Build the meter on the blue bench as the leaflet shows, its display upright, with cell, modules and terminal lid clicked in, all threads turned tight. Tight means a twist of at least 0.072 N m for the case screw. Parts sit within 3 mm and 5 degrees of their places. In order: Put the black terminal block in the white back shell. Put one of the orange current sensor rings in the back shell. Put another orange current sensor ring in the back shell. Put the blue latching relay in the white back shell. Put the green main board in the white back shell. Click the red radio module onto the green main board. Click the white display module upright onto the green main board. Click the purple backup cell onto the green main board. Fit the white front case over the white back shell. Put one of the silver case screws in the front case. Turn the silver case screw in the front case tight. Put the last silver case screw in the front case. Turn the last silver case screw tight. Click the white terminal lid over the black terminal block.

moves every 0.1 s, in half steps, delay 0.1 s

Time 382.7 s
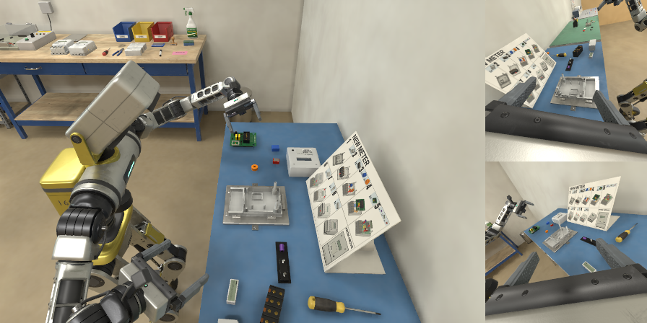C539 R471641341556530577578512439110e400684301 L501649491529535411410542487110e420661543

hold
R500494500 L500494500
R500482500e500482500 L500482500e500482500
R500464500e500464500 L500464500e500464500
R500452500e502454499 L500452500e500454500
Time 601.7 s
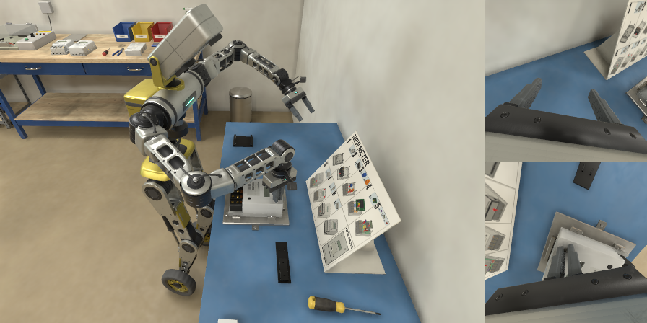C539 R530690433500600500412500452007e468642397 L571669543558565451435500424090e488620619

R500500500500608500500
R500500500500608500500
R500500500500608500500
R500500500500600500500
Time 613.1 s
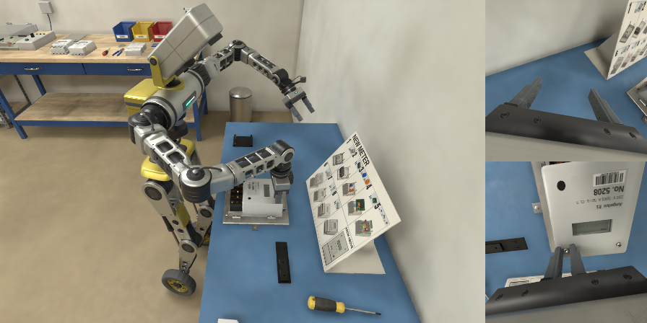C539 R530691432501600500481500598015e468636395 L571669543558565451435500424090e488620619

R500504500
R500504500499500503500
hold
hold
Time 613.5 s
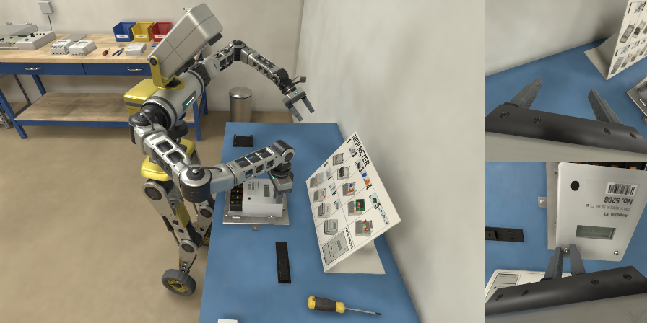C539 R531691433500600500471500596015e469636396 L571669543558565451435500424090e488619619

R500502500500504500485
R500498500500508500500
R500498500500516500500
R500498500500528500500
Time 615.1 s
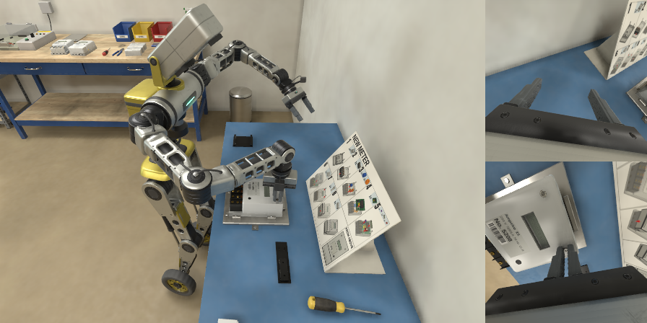C539 R530691432500600500597500478008e468638396 L571669543558565451435500424090e488620619

R500498500500612500500
R500500500500612500500
R500498500500610500500
R500498500500610500500
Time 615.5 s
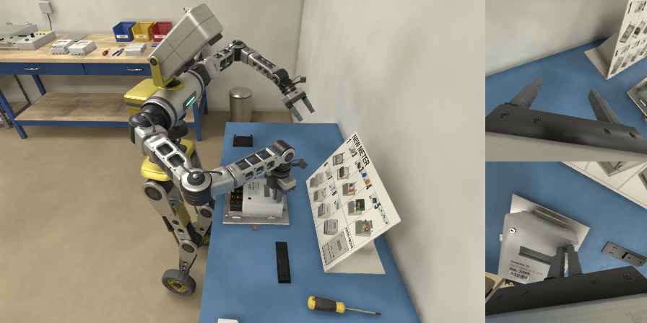C539 R530691432500600500550500413008e468640396 L571669543558565451435500424090e488620619

R500498500500612500500
R500498500500612500500
R500500500500612500500
R501500502500612500500
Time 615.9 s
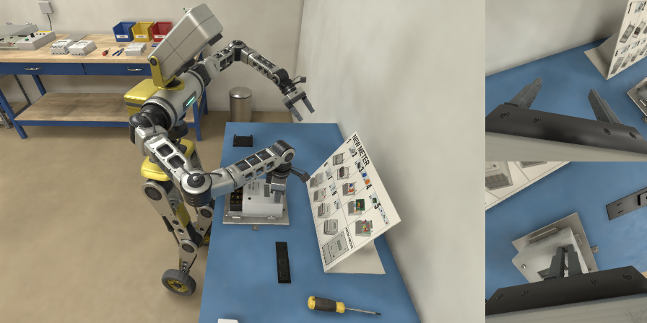C539 R530691432500600500471500404008e468641396 L571669543558565451435500424090e488620619

R499500503500612500500e500500500
R499500503500614500500
R500500500500614500500
R500500500500604500500
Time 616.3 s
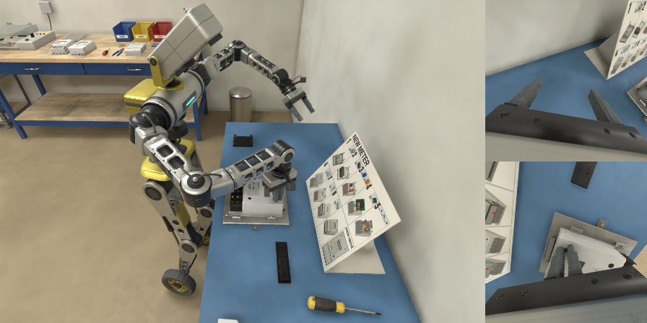C539 R530691432500600500410500456008e468642396 L571669543558565451435500424090e488620619

R500500500500566500500
R500500500500526500500
hold
hold
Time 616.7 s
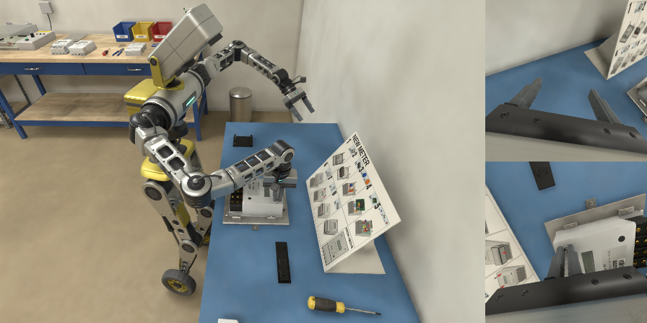C539 R530691433500600500400500505008e468644397 L571669543558565451435500424090e488620619

hold
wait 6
R500500500500506500500
R500500500500518500500
R500500500500528500500
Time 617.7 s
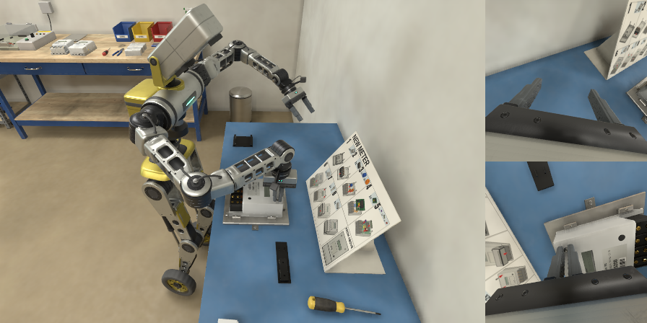C539 R531691432500600500400500509008e468644397 L571669543558565451435500424090e488620619

R500500500500498500500
hold
hold
hold
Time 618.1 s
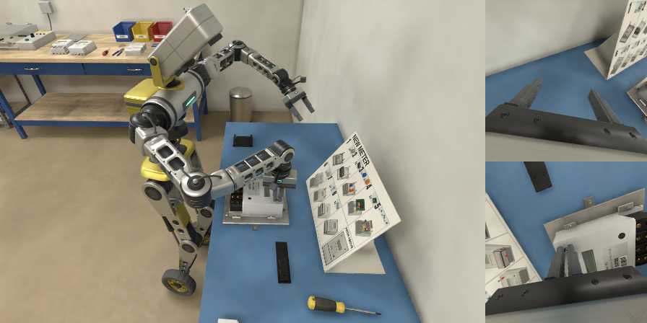C539 R530691432500600500401500510008e468644397 L571669543558565451435500424090e488620619

hold
R500500500500500500510
R500500500500500500507
hold
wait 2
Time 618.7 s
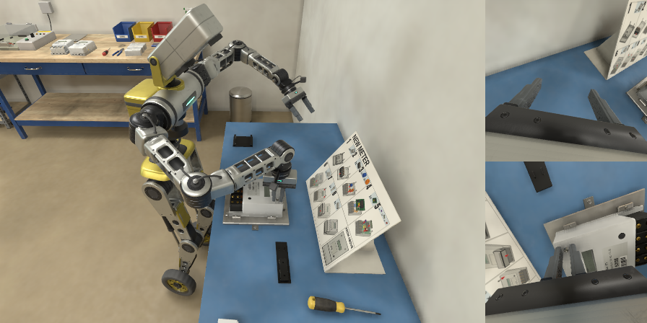C539 R531691432500600500401500510015e468644397 L571669543558565451435500424090e488620619

hold
hold
R500500500500496500500
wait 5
R500500500500500500485
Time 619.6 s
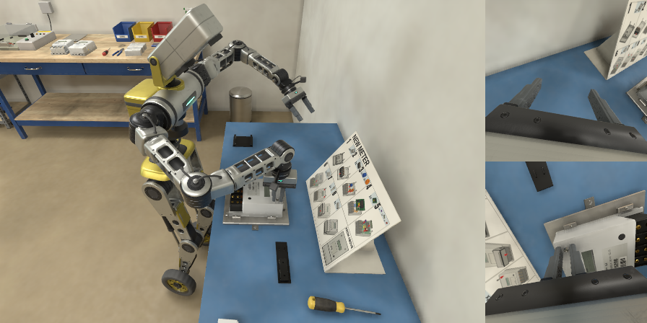C539 R531691432500600500400500509015e468644397 L571669543558565451435500424090e488620619

hold
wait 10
R500500500500502500500
R500500500500510500500
R500500500500518500500
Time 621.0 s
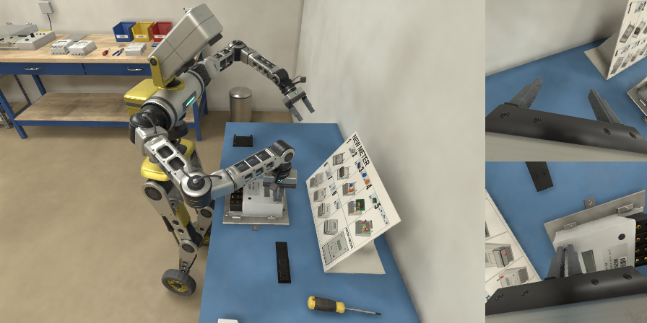C539 R531691432500600500400500509008e468644397 L571669543558565451435500424090e488620619

R500500500500500500500
hold
R500500500500494500500
hold
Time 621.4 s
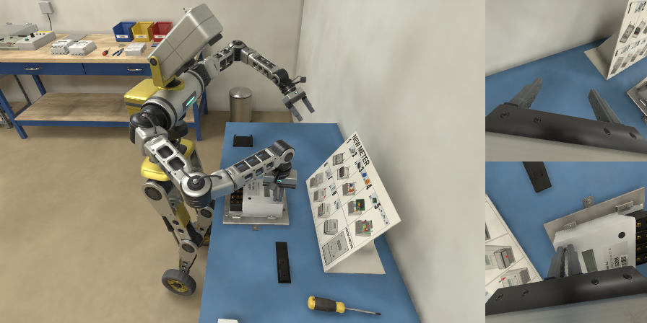C539 R531691432500600500401500512008e468644397 L571669543558565451435500424090e488620619

hold
R500500500500500500510
R500500500500500500507
hold
hold
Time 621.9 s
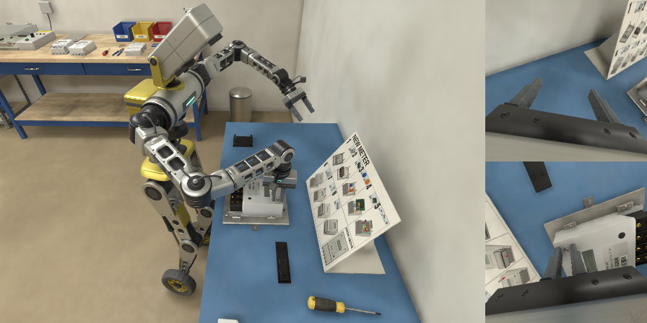C539 R531691432500600500401500511015e468644397 L571669543558565451435500424090e488620619

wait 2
R500498500500482500500
R500494500500462500500
R500490500500438500500
R500488500500418500500
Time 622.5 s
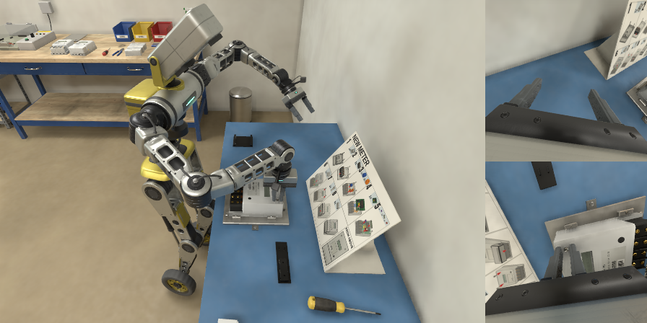C539 R531690432500600500400500498015e468643397 L571669543558565451435500424090e488620619

R500486500500406500500
R500484500500404500500
R500484500500404500500
R500486500500404500500
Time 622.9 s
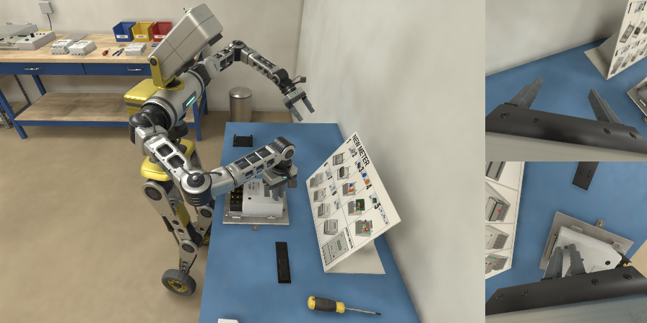C539 R531687433500600500422500438015e468641396 L571669543558565451435500424090e488620619

R500486500500404500500
R500486500500404500500
R500486500499406498500
R500486500499406498500
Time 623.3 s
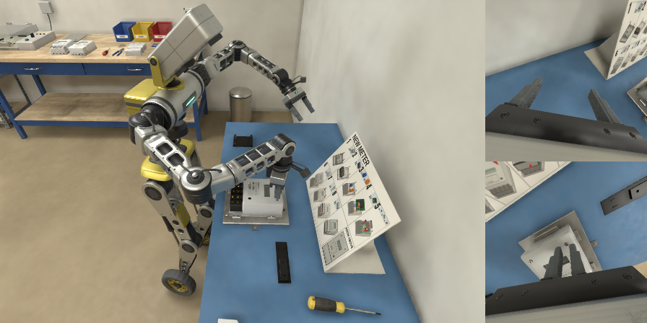C539 R531684433500600500481500402015e469638396 L571669543558565451435500424090e488620619

R500486500500404500500
R500486500500410500500
R500490500500444500500
R500496500500480500500
